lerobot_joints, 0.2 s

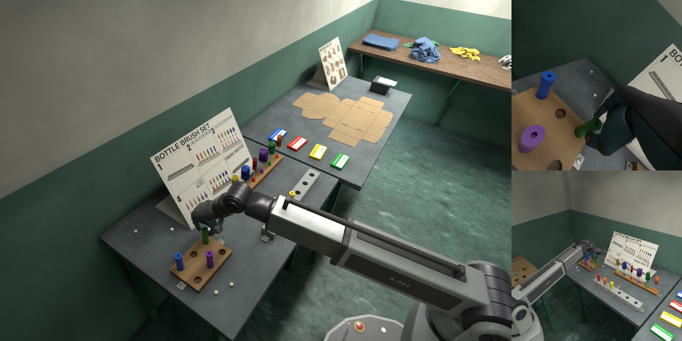R joints -13 96 167 -2 -59 3, 784 175 85, 0 0 -100, 99 17 0, 10, tips 15 28 122, 15 70 123, 6 36 87, -9 31 78, -18 32 70. Torso joints 503. Base. Camera 353 583 874, 39 -64 -66, -82 -57 6
{"j1.pos": -12.6, "j2.pos": 95.5, "j3.pos": 166.9, "j4.pos": -2.1, "j5.pos": -58.8, "j6.pos": 3.2, "grip.pos": 11, "thumb_x.pos": 15.3, "thumb_y.pos": 27.9, "thumb_z.pos": 122.1, "index_x.pos": 15.4, "index_y.pos": 69.9, "index_z.pos": 122.7, "middle_x.pos": 6.2, "middle_y.pos": 36.3, "middle_z.pos": 86.7, "ring_x.pos": -8.7, "ring_y.pos": 31.1, "ring_z.pos": 78.2, "little_x.pos": -18.4, "little_y.pos": 32.2, "little_z.pos": 70.2, "t1.pos": 503.4, "forward.pos": 0.0, "left.pos": 0.0, "turn_left.pos": 0.0}

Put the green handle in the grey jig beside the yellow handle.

{"j1.pos": -12.7, "j2.pos": 95.5, "j3.pos": 167.2, "j4.pos": -2.1, "j5.pos": -58.8, "j6.pos": 3.2, "grip.pos": 6, "thumb_x.pos": 15.3, "thumb_y.pos": 31.9, "thumb_z.pos": 122.1, "index_x.pos": 15.4, "index_y.pos": 68.9, "index_z.pos": 122.7, "middle_x.pos": 6.7, "middle_y.pos": 36.6, "middle_z.pos": 86.1, "ring_x.pos": -8.7, "ring_y.pos": 31.0, "ring_z.pos": 77.8, "little_x.pos": -17.5, "little_y.pos": 32.3, "little_z.pos": 70.4, "t1.pos": 503.4, "forward.pos": -0.1, "left.pos": 0.1, "turn_left.pos": 0.0}
